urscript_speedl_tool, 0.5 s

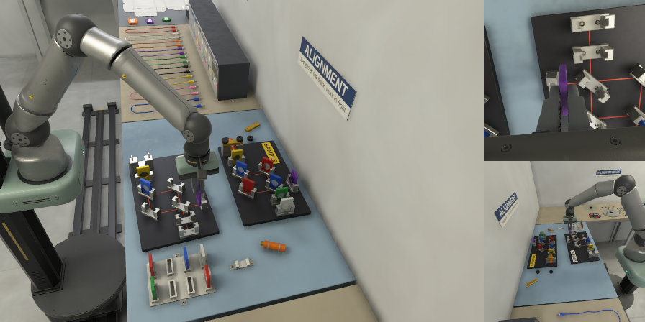R -80 742 683, 0 100 0, -95 0 -32, 7. Base. Camera 869, 4 67 74, 100 -7 0

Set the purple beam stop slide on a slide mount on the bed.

speedl(in_tool([-0.067, -0.036, 0.036, 0.01, -0.01, -0.02]), a=5)
rq_move(255)
set_base([0.000, 0.000, 0.000])
